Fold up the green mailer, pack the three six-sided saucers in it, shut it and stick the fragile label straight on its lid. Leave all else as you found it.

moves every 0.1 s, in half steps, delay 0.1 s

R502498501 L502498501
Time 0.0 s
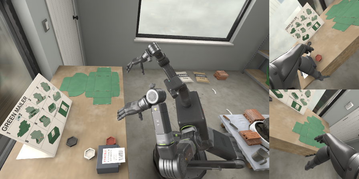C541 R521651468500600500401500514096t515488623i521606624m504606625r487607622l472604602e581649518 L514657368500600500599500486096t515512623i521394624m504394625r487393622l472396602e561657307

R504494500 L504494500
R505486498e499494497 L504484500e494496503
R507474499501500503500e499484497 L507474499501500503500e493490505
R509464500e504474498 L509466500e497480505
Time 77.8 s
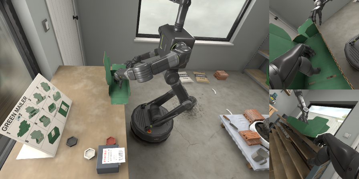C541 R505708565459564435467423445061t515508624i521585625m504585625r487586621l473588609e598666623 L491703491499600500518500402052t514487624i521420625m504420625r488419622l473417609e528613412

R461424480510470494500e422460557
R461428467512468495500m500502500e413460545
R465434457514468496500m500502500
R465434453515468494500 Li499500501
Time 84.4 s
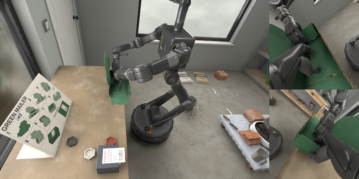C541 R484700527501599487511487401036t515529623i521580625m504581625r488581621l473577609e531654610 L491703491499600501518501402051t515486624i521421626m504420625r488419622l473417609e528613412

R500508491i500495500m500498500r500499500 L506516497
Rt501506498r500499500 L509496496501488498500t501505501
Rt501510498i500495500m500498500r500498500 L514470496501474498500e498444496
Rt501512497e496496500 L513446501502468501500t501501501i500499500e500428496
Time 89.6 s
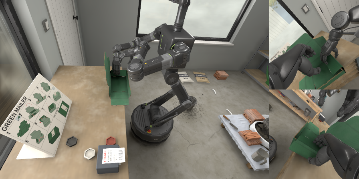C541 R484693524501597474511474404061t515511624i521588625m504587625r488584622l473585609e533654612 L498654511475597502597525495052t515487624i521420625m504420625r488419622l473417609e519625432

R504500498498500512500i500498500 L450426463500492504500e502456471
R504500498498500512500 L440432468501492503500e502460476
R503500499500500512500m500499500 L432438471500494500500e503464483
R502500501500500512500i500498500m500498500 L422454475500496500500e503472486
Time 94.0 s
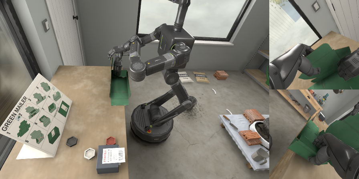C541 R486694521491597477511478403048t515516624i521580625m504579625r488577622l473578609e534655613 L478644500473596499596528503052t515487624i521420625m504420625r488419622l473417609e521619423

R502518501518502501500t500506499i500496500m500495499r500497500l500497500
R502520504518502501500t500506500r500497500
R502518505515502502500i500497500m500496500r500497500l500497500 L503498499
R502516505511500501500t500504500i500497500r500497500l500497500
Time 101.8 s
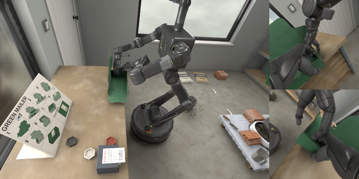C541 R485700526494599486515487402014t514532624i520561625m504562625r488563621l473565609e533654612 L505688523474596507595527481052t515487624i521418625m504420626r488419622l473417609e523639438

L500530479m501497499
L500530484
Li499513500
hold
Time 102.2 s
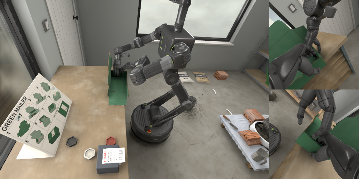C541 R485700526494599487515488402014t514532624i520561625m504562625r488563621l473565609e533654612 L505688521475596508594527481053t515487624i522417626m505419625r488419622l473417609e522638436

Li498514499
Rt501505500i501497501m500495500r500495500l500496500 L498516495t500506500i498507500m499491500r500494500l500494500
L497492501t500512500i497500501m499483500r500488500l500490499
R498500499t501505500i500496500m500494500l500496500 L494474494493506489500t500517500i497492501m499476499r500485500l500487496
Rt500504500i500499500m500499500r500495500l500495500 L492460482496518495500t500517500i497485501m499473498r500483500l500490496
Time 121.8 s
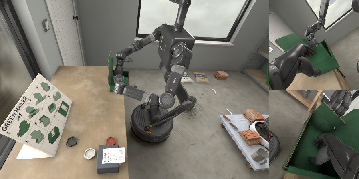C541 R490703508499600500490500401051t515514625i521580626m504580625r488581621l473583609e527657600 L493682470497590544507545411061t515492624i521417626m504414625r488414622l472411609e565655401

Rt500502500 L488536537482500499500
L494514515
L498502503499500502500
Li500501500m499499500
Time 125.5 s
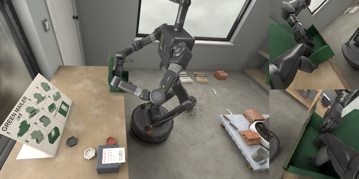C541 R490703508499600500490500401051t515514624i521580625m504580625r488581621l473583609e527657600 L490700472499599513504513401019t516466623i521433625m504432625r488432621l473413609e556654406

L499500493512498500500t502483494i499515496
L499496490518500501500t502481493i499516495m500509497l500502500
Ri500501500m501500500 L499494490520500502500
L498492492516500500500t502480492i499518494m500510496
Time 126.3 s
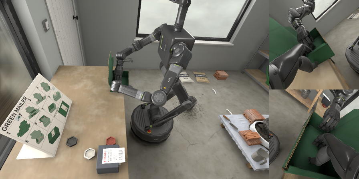C541 R490703508499600500490500400051t515513624i521580625m505580625r488581621l473583609e528657600 L491700471499597525504525403011t516463622i521437625m504436625r487434621l473418609e559656406

L496498507479500500500t503476489i499518494m500509497l500502500
Rm499500500 L497500505484498500500t503474488i499519493l500502500
L498502503491498500500t503472487i499519493m500509497r500502500l500502500
Lt503470485i499519493m500509497l500502500
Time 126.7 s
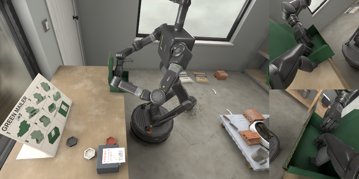C541 R490703508499600500490500400051t515513624i521580625m504580625r488581621l473583609e527657600 L490700471499599513504513401010t516464623i521439625m504438624r487436620l473420609e556654406

Rt502498501
Ri500502500m500501500 Li499519493m500509497r500502500l500502500
R503512506498504499500 Lt503475488i499516494m500507498l500502500
R509482508498516499500 Lt502483492i500510496m500503499
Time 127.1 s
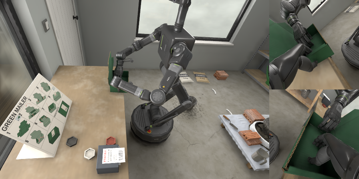C541 R490703508499600500489500401052t515513625i521580625m504581625r488581621l473583609e528657600 L490700470499599512504512401004t516460622i521442624m504441624r487438620l472423609e556654406

R514450508498528499500 L499498506t502487495i500509497m500502499l500502500
R516422504497536501500t500501500i500499500 Lt501490497i500507498m500502500
R518422501497538501500m500499500 Lt501492498i499507498m500502500r500500501
R521438491496536502500t499502499 Lt501493498i499506498m500501500l500501500
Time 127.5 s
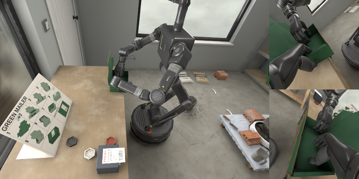C541 R493693509500600499469499405054t516512625i521581625m504581625r488581621l473583609e529656603 L490700471499599512504512401005t516461622i521441625m504440624r487438620l472424609e556654406

R521458482495536504500 Lt501492497i500507498m500503499l500501500
R524472474493536505500 Li500506498r500501500
R524482470492534507500 Lt501493498m500502500l500501500
R525486468493534508500
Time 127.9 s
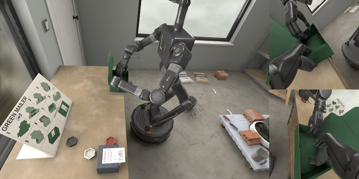C541 R497684504495600495443493418051t516514624i521580625m504580625r488581621l473583609e531661599 L490700471499599512504512401005t516461622i521442625m504440625r487439621l472425609e556654406

R528488467493534508500 Lr500501500
R528488467491536508500 Li500505499l500501500
R525490468491536508500
R524490465493534508500 Lt501494498
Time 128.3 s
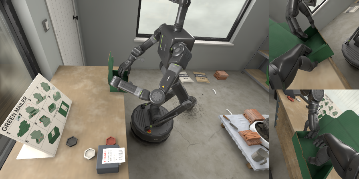C541 R502682497488599491425485436051t516514624i521580625m504580625r488581621l473583609e536669589 L490700471499599512504512401006t516461623i521441625m504440625r487439621l472426609e556654406

R524492461493534508500 Lt501493498i499506498l500501500
R521498450494536506500
R517508438496536502500e517520404
R514516423499536502500e515512392
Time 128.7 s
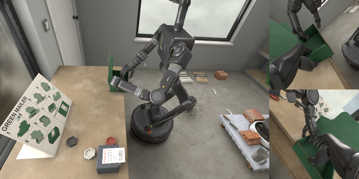C541 R506682486482598491412480458051t516514624i521580625m504580625r488581621l473583609e540675572 L490700471499599512504512401005t516461623i520442625m504440625r487439621l472427609e556654406

R511518424501532503500e506498400
R508520454499520502500e496490445
R501522487e490492490
R498522503500500500500m501503500
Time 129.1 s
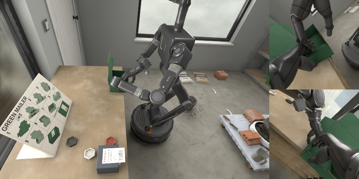C541 R508686475479598494406478473050t516514624i521580625m503578625r488581621l473583609e541674560 L490700471500599513505513401005t516461623i520441625m504440625r487439622l472427609e556654406

R497522505
R497522505m501504501
R497526505
R495528509
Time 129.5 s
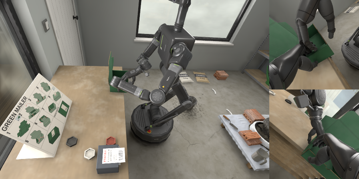C541 R508688475477597492407476473052t516514624i520581625m504580626r488581621l473583609e541674561 L490700471500599512505512401005t516461623i520442625m504440625r487439621l472427609e556654406

R496528511i501499501
R495528513
R494528515
R494530515
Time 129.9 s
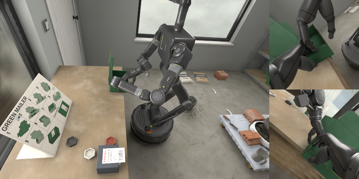C541 R508688476476597491407474473052t516514624i521582625m505581626r488581621l473583609e541675562 L490700471500599512505512401005t515461623i520441625m504440625r487439621l472427609e556654406

Ri500497501
Rm499501499
hold
R492528509i499496501 Lt501495498i500504499
R493530505m499501500 Lt500499500i500501500m500501500
R494530499i499495501 Lt500501500i500499500m500499500r500499500l500499500
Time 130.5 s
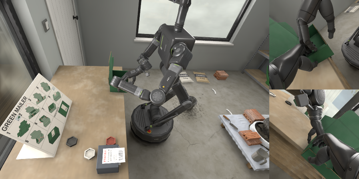C541 R508688476475597491407474473052t516514624i521582625m504580625r488581621l473583609e541675562 L490700471499599512505512401006t515462623i520441625m504440625r487439621l472427609e556654406

R494530494 Lt500501500i500498500m500498500r500498500l500498500
R493532496 Lt500502500i500498500m500497500r500497500l500497500
R493532505 Lr500499500l500499500
R493530517i501495500m501503501 Li500499500l500502500
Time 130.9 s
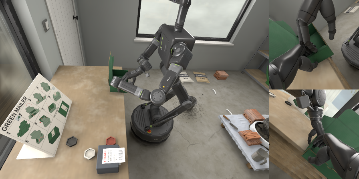C541 R508688474475596491407474473051t516514624i520581626m503579625r488581621l473583609e542675560 L490700471500599512505512401010t515464623i520440625m504439626r487437621l472425609e556654406

R493530524m501504501 Ll500504500
R493530521m501504501 Ll500504500
R493530512i500494500 Ll500504500
R495530502i499493500 Lt501499500l500504500
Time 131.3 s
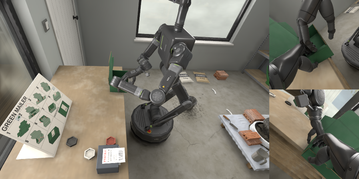C541 R508688476475596491407474473052t516514624i522582625m504580626r488581621l473583609e542675562 L490700471500599512505512401012t514465623i520439625m504437626r487437621l472428609e556654406

R493530496 Ll500505500
R494530494 Ll500504500
R494530506i500493500
R493530517i500493500m501503499e496498511
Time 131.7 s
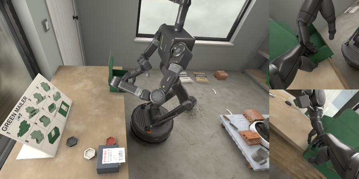C541 R508688474475596491407474473052t516514624i521582625m503580626r488581621l473583609e542675560 L490700471500599513505513401012t515465623i520439625m504437626r487437621l472434609e556654406

R493530524i500492500
R493530524
Ri500492501
Ri499491501 Lt500499499
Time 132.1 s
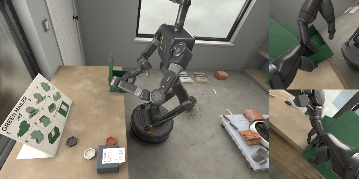C541 R508688476475596491408474473052t516514624i522582625m505580625r488581621l473583609e541675563 L490700471500599512505512401012t515465623i520439625m504437626r487437621l472434609e556654406

hold
Ri499490500m498504500
R493526512t499496500i499494500m498508500r500504500l500504500 Lt500504501i501504500m500504500r500503500l501504500
R493504508t499490500i499501500m498515500r500510500l500506500 Lt500505502i501505500m500506500r500505500l501505500
R493484505509500489500t500487500i499506501m498520500r500513500l500508498 Li500506500l500505500
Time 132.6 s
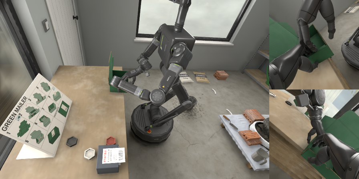C541 R508688476477597492407475472058t515510624i521583626m504583625r488585622l473587609e541675562 L490700471500599512505512401011t515467624i521441626m504440626r487440622l473437609e555654406

R488468514505488491500t500490500i499507500m498520499r500509500l500506498 Li500501500m500506500r500505500l500505500
R486458529502476497500i500508500m498518498l500506498 L500502504t500494499i499504499m501502499r500501500l500508500
R484464544500470500500i500505499m498517497 L486504517498500503500t501484495i499508497m501504498r500502499
R484472548500468500500m498517497l500501500e469480575 L470504529498496503500t502474491i499513495m501506497r500503499l500506500
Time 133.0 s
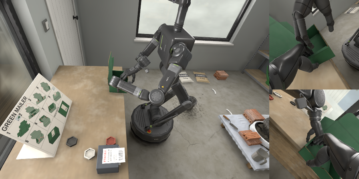C541 R507683481481598492411479459078t515500624i521592626m503594625r487593622l472595607e537673568 L488700472501599512506512401006t515467624i521445625m504445625r487443621l472444610e554654408

R484484548500468500500i500502499 L457502535500494504500t503472489i499514494m500507497l501502499
R487490548500466500500m501502500 L452500532500492504500t502474489i499515493l501502499
R489494549501468498500m502491502 L453500531499492502500t502477491i500515494r501502500l501502499
R489492549501468498500m502488502 L456500528499492502500t502475489i501517493m500507496r501502499l500501500e466494527
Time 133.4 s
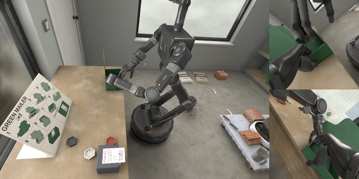C541 R504680489483598488422479441084t515500624i521593625m502605623r487593622l472594607e534669581 L480700478499599512510512401003t516464624i519445625m504445625r487446621l472446609e549655413

R489492549498468499500 L476500518
R488490553498470499500 L492500507t500478490i498515493m501506497
R483486571500474500500m500498500 L501500503t499475489i495516493l500501500
R477478590500476500500
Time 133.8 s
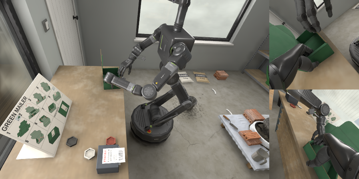C541 R501678502487598485438480424079t515500624i521594625m504594625r487593622l472594607e532660603 L475700481498599512513512402004t518464624i523446625m504446624r488446620l472447609e544654417

R472476602498478499500e515424616
R474476603498478499500e523418610 Lt499475489r500501500l501502499
R474478603500480500500e533416601
R475478601499482502500e542420588
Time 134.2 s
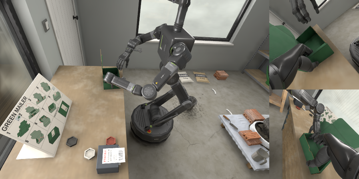C541 R495674523489598482451479415078t515500624i521594625m504594625r487593622l472594607e537644626 L475700481498599512513512402004t518464624i523445625m505446624r488446621l472447609e544654417

R479482603495488502500
R483484603492494502500
R487488605491498504500
R491490605490502506500
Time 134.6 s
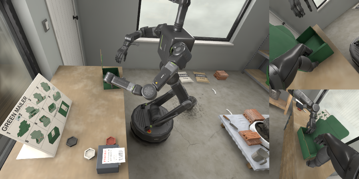C541 R491670545488596477456473414078t515500624i521594625m504594625r487593622l472594607e550629642 L475700481498599512513512402004t517464624i523445625m505446624r488446621l472447609e544654417

R492492603488504505500 Lt498475489i497517492r500502499l502501500
R494494593488504505500
R495496554494504503500
R498498520
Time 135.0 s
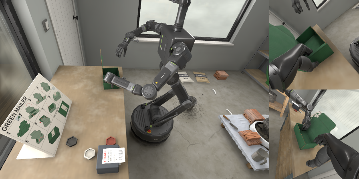C541 R490669563483594470455466418078t515500624i521594625m504594625r487593622l472594607e563617649 L475700481498599512513512401004t517464624i522445625m505446624r488446621l473447609e544654417

Lt497479492i498515494m500505498r500501500
Lt497482493i498513494m500504498
Lt497479492i498515493
Lt497476490i497516492m500505497r500502499
R502498497 Lt498475489i498517492m500506497
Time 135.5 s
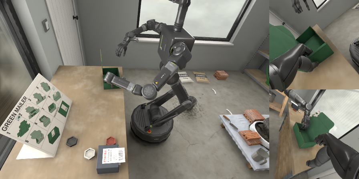C541 R489669563483594470455466418078t515500624i521594625m504594625r487593622l472594607e563616649 L475700481498599512513512402004t517465624i522445625m504446625r488446621l473447609e544654417

R501498494
Lt498479492i499515494m501505498l500501499
Lt498475490i493515493
Lt498473489i493515492
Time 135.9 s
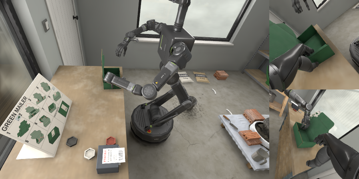C541 R489669563483594470455466418078t515500624i521594625m504594625r487593622l472594607e563617649 L475700481498599512513512401004t516466624i525447625m504447624r487446621l474446609e544654417

Li496516493
Lt500474489r501503499l502501500 B501503500
B502512500
Lt499478491i497514493m500504498 B504525500
